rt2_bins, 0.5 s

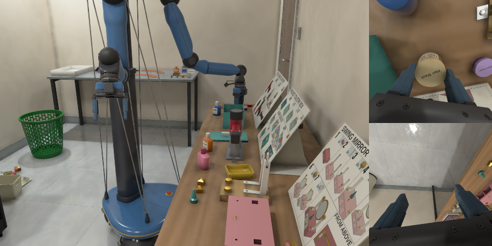R 325 -527 1011, 27 -34 -90, 76 65 -2, 94. L 392 502 819, 0 0 -100, 2 100 0, 58. Base. Camera 1126 -1280 1336, -51 80 -31, 84 54 -1

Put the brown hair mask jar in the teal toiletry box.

0 128 128 128 128 128 128 0 132 117 179 129 127 140 124 128 128 128
